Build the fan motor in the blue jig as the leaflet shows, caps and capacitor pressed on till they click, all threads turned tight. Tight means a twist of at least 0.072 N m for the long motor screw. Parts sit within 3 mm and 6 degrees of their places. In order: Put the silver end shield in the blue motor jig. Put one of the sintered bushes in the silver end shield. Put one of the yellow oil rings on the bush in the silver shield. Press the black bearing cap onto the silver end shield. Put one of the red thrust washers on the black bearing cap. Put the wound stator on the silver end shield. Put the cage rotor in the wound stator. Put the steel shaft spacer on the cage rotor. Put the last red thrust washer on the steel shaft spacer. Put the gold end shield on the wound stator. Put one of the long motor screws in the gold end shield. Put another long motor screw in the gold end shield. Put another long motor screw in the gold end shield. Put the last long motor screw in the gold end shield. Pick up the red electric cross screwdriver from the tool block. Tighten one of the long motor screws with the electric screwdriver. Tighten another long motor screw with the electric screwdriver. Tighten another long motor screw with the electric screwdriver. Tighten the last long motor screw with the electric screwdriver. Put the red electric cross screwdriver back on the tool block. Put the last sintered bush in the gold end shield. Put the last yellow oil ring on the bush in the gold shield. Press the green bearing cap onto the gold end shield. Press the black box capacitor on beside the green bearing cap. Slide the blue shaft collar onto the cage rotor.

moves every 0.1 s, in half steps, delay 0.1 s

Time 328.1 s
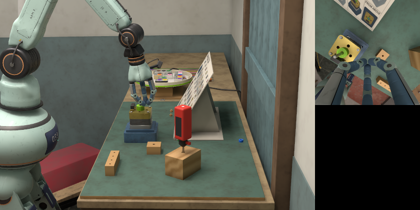C517 R491626679518598510513507401004t500490646i509505647m491505647e418504684

R555516473497464486500
R555514473497466486500
R555514471497466486500
R555514473497464486500
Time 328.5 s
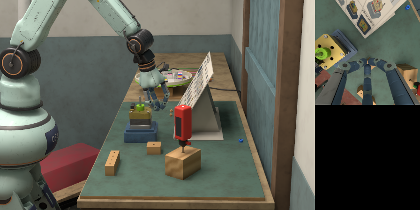C517 R503629673524596514539503408004t500490646i509505647m491505647e425509679

R554516475495464484500
R554516476495466484500
R556516477495466484500
R556516479495466484500
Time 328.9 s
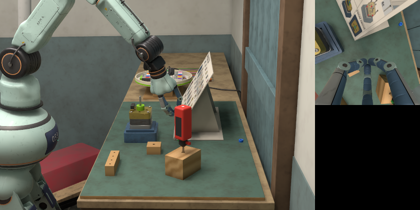C517 R515633668531593518562495421004t500490646i509505647m491505647e433516675

R556516481493466483500
R557516485494468481500
R557518487492468481500
R555520489492468481500
